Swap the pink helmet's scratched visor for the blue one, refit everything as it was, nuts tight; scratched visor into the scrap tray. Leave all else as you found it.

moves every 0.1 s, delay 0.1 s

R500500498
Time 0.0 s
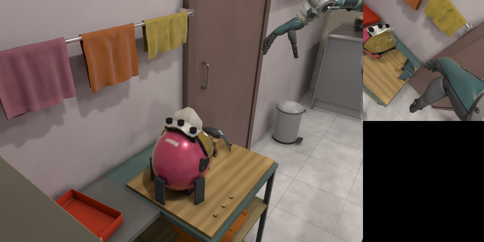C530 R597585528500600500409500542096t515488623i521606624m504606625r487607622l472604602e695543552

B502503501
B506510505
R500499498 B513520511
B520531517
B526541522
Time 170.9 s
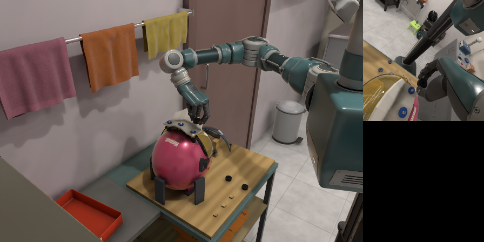C530 R516630478500600500579500439019t515529624i524562625m506565625r490543556l478541551e569579514

R518500494500520500500t501510497i500496499m500494498
R520501496499519500500t501512497m500493498
R524504498499519500500i499495499
R527507500500519500500
R532511502500520500500m499493497
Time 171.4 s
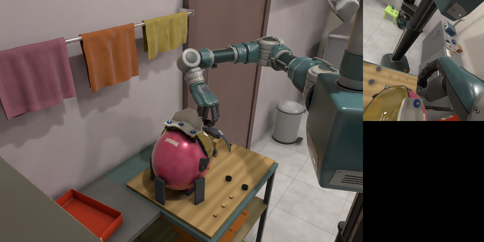C530 R526631476500600500554500416019t515530624i524562625m507565626r490543556l478541551e584580518

R534514505499520500500t500510497i499496499
R535520506499519500500t500509498i499497499m500494498
R534525506500519500500t500508498
R531533506500519500500i500497499
R528540507500519500500
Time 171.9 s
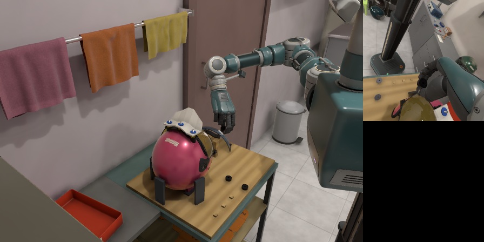C530 R543641479500600500522500402019t515529624i523562625m506565626r490543556l478541551e609581519

R523547507500517500500
R519551506500514500500t500509498
R515553506500513500500t501511497i499496499e507502499
R513554506500512500500t501512497m499493497
R513554506500512500500t501511497
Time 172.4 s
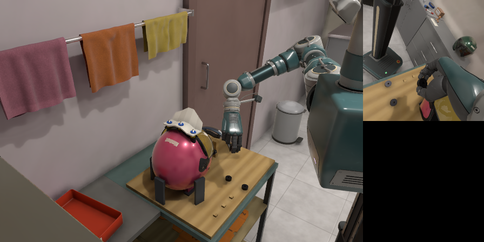C530 R554667483501600500494500400019t515530624i524561625m507565626r490543556l478541551e621580517

R513553505500512501500
R513553505500512501500
R512553505500512501500
R511553505501510500500e475513504
R509551504501508500500e471516503
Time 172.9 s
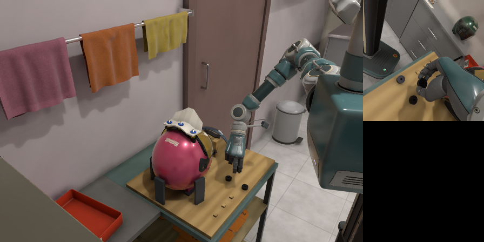C530 R560695486500600499473499404019t516530624i524562625m506565625r490543556l478541551e615583518

R505541502501505500500e474517501
R502530500e483519499
R501519498e489513499
R501511498t499507498i500498499m500495498
R500504499
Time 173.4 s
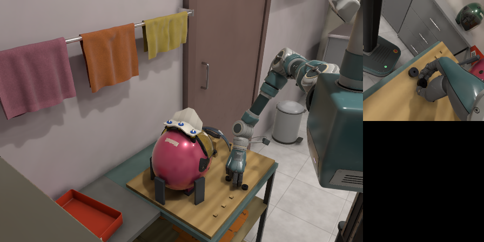C530 R563712487501600500468500405019t516530624i524562625m506565625r490543556l478541551e604592519

Rt499508498
Rt500512497i499496499m500494498
Rt500516496i499494499m500492498
Rt500512497i499495499m500494498
Rt500504499i500499499m500498499
Rt500499500i500501500m500500499
Rt500498500i500502500m500501500
Rt500497500i500502500m500502500
R500500499t500497500i500503500m500502500
Rt500495500i500504500m500504500
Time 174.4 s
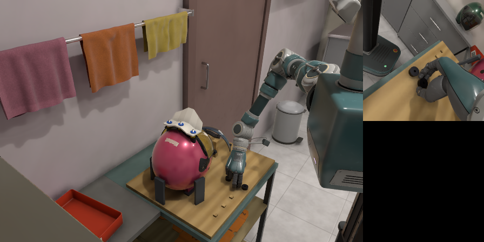C530 R562712487500600500468500405022t515528624i524563625m506567625r490543556l478541551e603592519

Rt500494500i500505500m500503500
hold
Rt500495500i500504500
Rt500496501
Ri501502501
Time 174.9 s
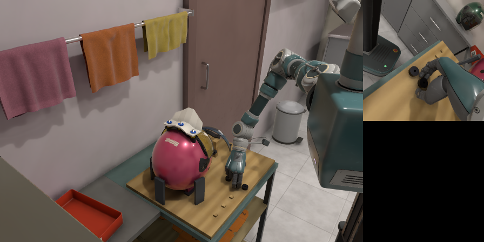C530 R562712487500600500468500405031t515523623i524568624m506570625r490543556l478541551e603592519

R501499498t500500501i500502501r500497510l501498508
R501495499t500507499i499498500m500497499r500498509l501498507
R501490499t501514498i499494499m500494499r500500503l500499503
R500481499t500499500i500501500m501501500r500500502l500500502
R501476499m501503501r500500502
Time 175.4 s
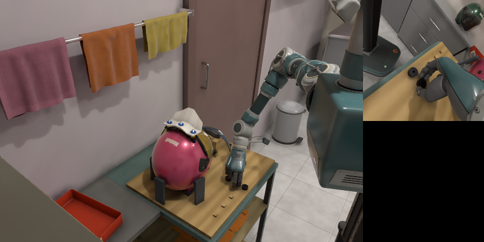C530 R562710487501600500468500405021t516530623i523566625m506567624r490541563l479540557e604591519

R501478498t499492501m500503501r500499503
R501484498t500497501l500500501
R500492499
hold
hold
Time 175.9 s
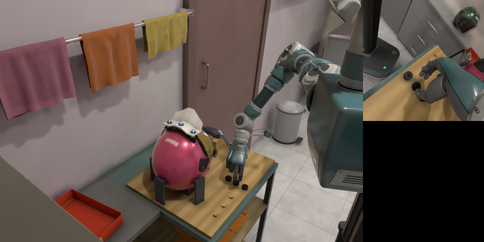C530 R562702487500600500468500405033t515523625i524570625m506571625r490540566l479539559e610586519

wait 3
R500499499
hold
hold
Rt500499500i500502501m500499500
Rt500492501i499511502m500491494
Rt500481502i497523502m499480479
Rt500471499i496528499m500475461
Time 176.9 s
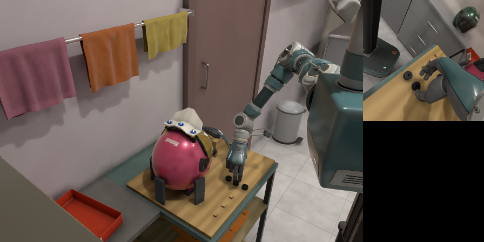C530 R562702487501600500468500405038t515518625i523578627m506564621r490540566l479539559e610586519

Rt501477498i495522497m501485460
Rt500484496i494512496m501496477
Rt500492498m500498491
Rm500499495
hold
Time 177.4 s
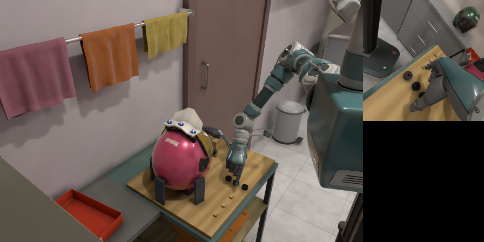C530 R562702487501600500468500405070t515488623i516602625m506543578r490540566l479539559e610586519

hold
R500492499t500510501i500495500
R500483499t500512501i500490500
R499469498t500513501i500491500
R497458496500498500500t500509498i500494498
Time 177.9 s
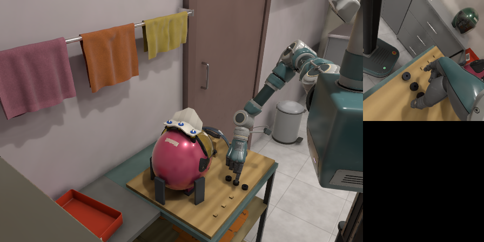C530 R562698487501600500468500405055t515498624i515593627m506543574r490540566l479539559e612585519

R493450494500496500500t500511492i500492490
R489448492500494500500t500513483i500488482
R487447491500493500500i501490484
R487447492500493500500t500509490i501491492
R486447492500493500500t501509497
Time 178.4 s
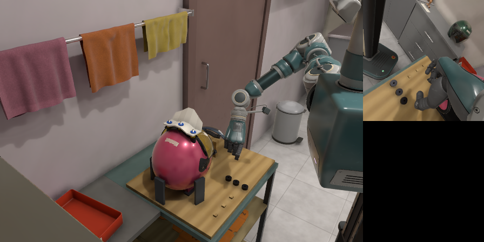C530 R557672485500600501476501403030t516516608i516577608m506543574r490540566l479539559e624577516

R486448491499493500500t500503499i500497499
R484448491499492500500i500498500
R482449490500492500500t500501500i500497500
R476452490500490499500t501503500
R470456490500489499500i500498500
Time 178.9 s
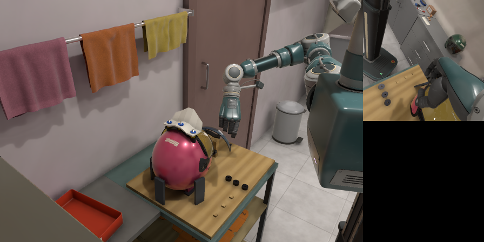C530 R549646481500600501489500401021t516521607i517570608m506543574r490540566l479539559e625576516

R462463490500487500500t500502499i500497499
R456470490500486500500t500505498i501494498m500500497r500501498l500500498
R451478493500485500500t500499500i500499500m500501500r500501500l501500500
R449486497500484500500t500500501i499502501m500500501r500500501l500500501
R450496506500484500500i499503501m500500502
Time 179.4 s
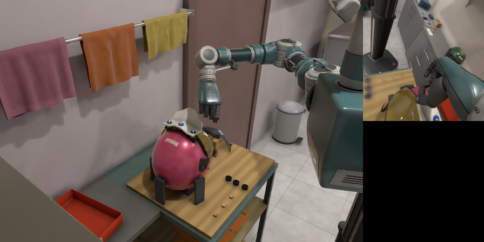C530 R527630477500600500514500401016t517525606i517567607m506544573r490541565l479539559e601582520

R452505514500483500500e441501490
R456510520501484500500e446498487
R461511521501486501500e454498486
R472509516501490501500e467502488
R484505510501494501500e478504491
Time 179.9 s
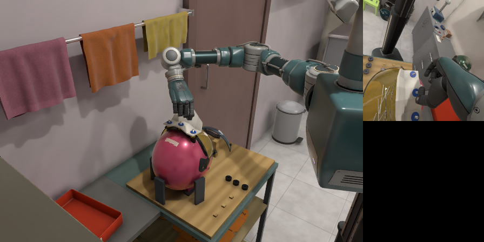C530 R503633486501600499540499408016t517525607i517569608m506543574r490540566l478539560e571584515

R493502504501497501500e489502495
hold
R500501500
hold
hold
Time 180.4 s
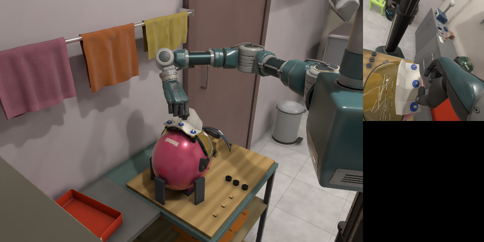C530 R500634488500600500544500410016t517525607i517569608m506543574r490540566l478539560e566585512

hold
R502504498
R502509499
R502515500
R501519500
R501517499
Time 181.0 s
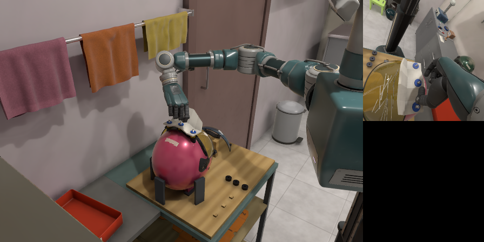C530 R500638488500600500544500410016t517525607i517569608m506543574r490540566l478539560e566586512

R500511498500499500500
R501505498
hold
hold
hold
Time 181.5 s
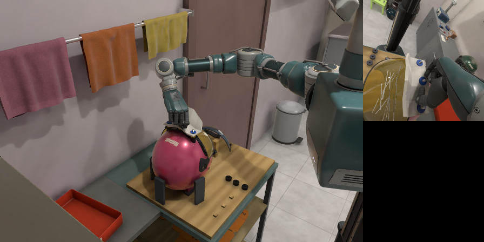C530 R500643488500600500544500410016t517525607i517569607m506543574r490540566l478539560e566588512

Rt501501500
Rt501505500i501496501
hold
Ri500495500
Rt500502500i500495500
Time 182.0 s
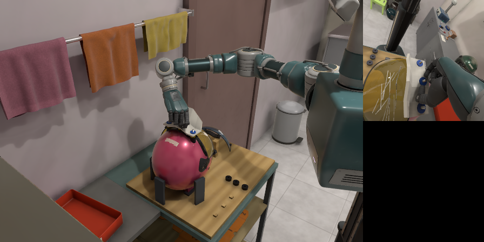C530 R500643488500600500544500410011t517528607i518566608m506543574r490540566l478539560e566588512

Ri500495500
Rt500502500i500499500
Rt500503500i500501500
R500500500t500503500
Rt500503500
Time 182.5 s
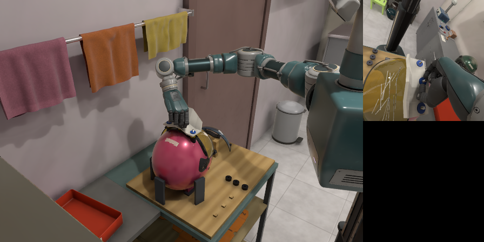C530 R500643488500600500544500410007t517532607i518563608m506543574r490540566l478539560e566588512

Rt500503500
Rt500499499i500498499
Rt501501498i501496498m500500498r500500498l501500498
Rt501502498i501495498m500500497r500500497
Rm500500497r500500497l501500497
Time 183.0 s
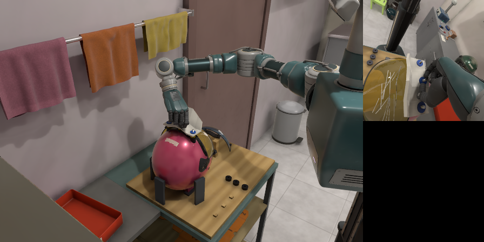C530 R500643489500600500544500410006t518533606i518564608m506543574r490540566l479539559e565588512

Rm500500497r500500497
Rm500500497r500500497l500500498
Rm500500497r500500497l500500498
Rm500500497r500500497l500500498
hold
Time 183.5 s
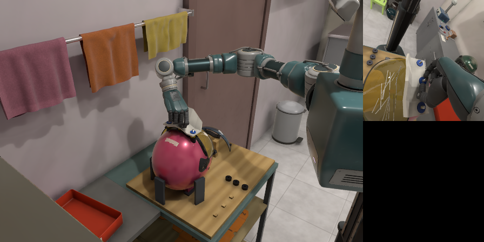C530 R500643488500600500544500410006t518533606i518564608m506544568r490540561l479539555e565588512

R501497499m500500497r500501498l500501498
R501494499
R501489499
R501485499m500501499r499501499l500501499
R501482499
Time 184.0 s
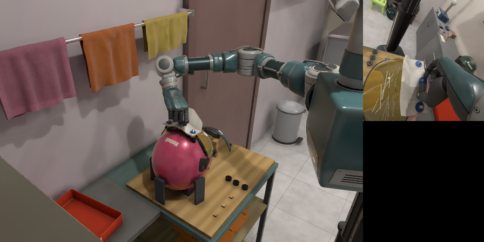C530 R500641489500600500544500410006t518533606i518564608m506544565r490541558l479541553e566587512

R501482498
R501486498
hold
hold
R501499498
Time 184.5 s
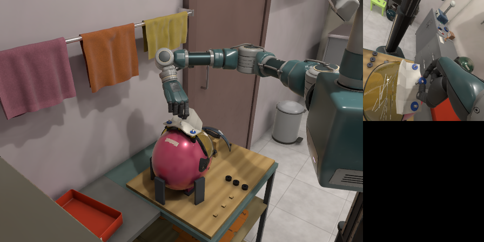C530 R500634489500600500544500410007t518532606i518563608m506544564r490541558l478541552e566585512

hold
R502495497500501500500
R504488497
R515486490500505500500
R531490480500511500500e534494513
R545495473500515500500
R551498472500517500500
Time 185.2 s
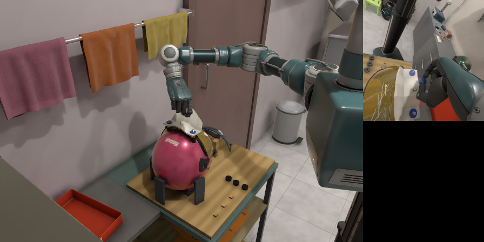C530 R506630485500600500537500407007t518532606i518563608m506544564r490541558l478541552e573584515

R554504479500518500500
R554510490499518500500
R554517500499517500500e569495502
R552524507499515500500e567494496
R548530510499513500500e560492493
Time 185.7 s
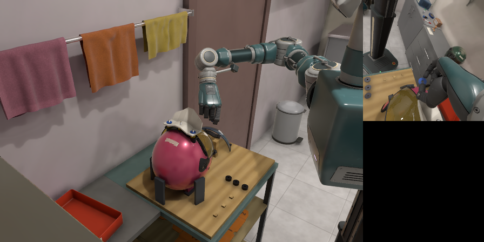C530 R532633477500600501508501400007t518532606i518563608m506544564r490541558l478541552e605581520

R544535511499512499500e551489491
R538541512500510499500
R533545513500508500500
R529548513500506500500
R527549513500506500500
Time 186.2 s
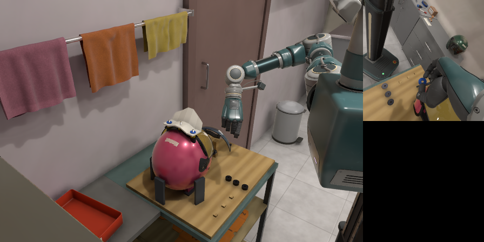C530 R554652483500600500488500401007t518532606i518563608m506544564r490541558l478541552e628576515

R526550513501505500500
R525550513501505500500
R525549513500505500500
R525549513500506500500
R525550514501506500500
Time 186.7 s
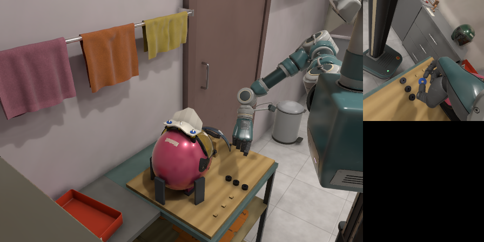C530 R567678491500600500479500402007t518532606i518563608m506544564r490541558l478541552e628575515

R525550513501505500500
R524550512500505500500
R523550512500505500500
R516540509
R508524504501501501500
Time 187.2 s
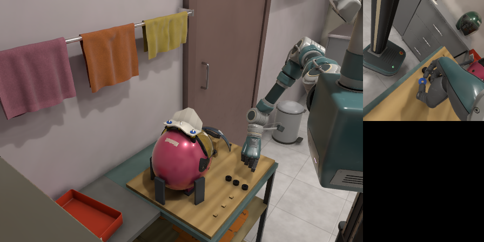C530 R580704498501600499469499405007t518532606i518563608m506544564r490541558l478541552e617583518

R501512499
R500509498
R500509498500500500500
R501509499
R501509499
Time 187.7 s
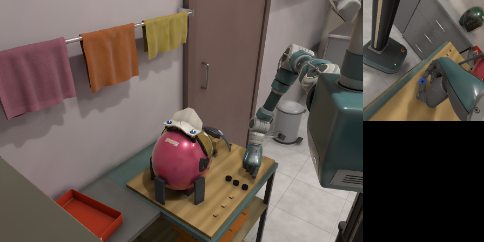C530 R582713499500600500468500405007t518532606i518563608m506544564r490541558l478541552e611588519

R500509499
R500508499
hold
hold
Rt499503499i500497499r500501500
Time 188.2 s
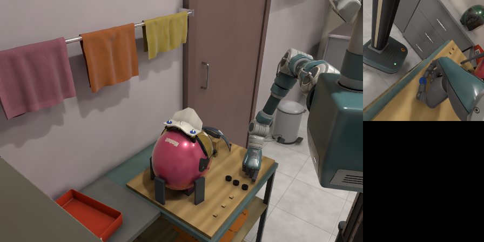C530 R582717499500600500468500405007t518532606i518563607m506544564r490541558l478541552e611592518

Rt499501500i500499500
Rt500499500i500501500r500499500
R500501499r500499500
Rt500498500i500502500
Rt500497501i500503500
Rt500495501i500505501
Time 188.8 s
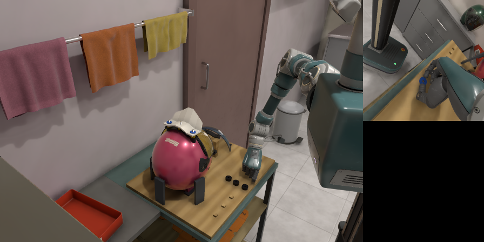C530 R582717499500600500468500405008t518531606i518563606m506544564r490541558l478541552e611592518

Rt499492502i499507501m500499504r500500502l500499502
Rt499492502i498506501m500499507l501497503
Rt499493501i498506501m500499507r500499506l501497503
Ri498504502m500500505l501498503
Rt499497501i499502501m500500504r500500505l500500505
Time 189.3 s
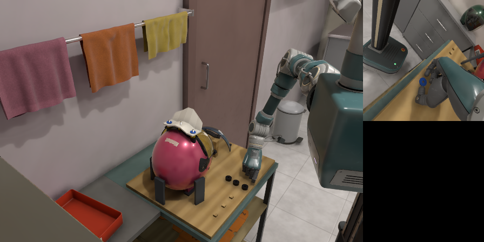C530 R582717499500600500468500405017t517525606i517570607m506543571r490540561l479539555e611592518

Rt500502500i500498500m500500501r500500502l500501503
R500496499t500504500i500496500m500500497r500501498l500501499
R500489499r500500497l501501497
R498474498t500499501i500501501m500500499r500500499l501500500
R495459496t500498501i500502501m500500503r500500502l500500502
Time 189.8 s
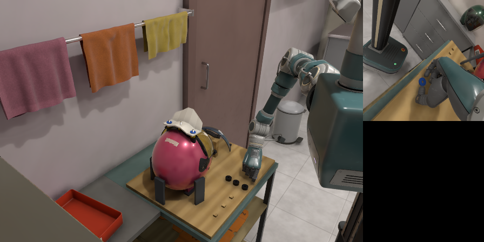C530 R582715499500600500468500405014t517526606i517567607m506543571r490541563l479539557e612590518

R489450492500499500500r500500502
R483449488500498500500r500500502l500500502
R477450486500498500500e511471496
R476451486500498500500r500500501
R476451485499497500500
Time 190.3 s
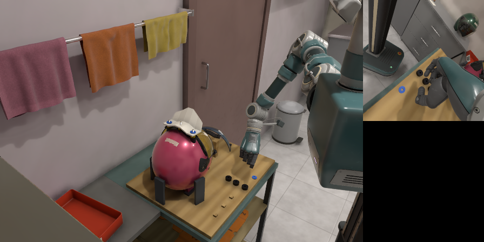C530 R575692495500600501470500405017t517524607i517569608m506543574r490540565l479539560e620574517

R475450485499497500500
R476451485
R476451485500498500500
R476451485500497500500
R476451485500497500500
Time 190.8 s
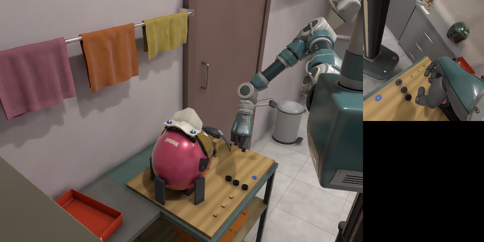C530 R563667488500600500474500403017t517524607i517569608m506543574r490540566l479539560e624563515

R475452485499497500500
R473453485499497500500
R468456486500496500500
R463460486500495500500
R458465488500495500500
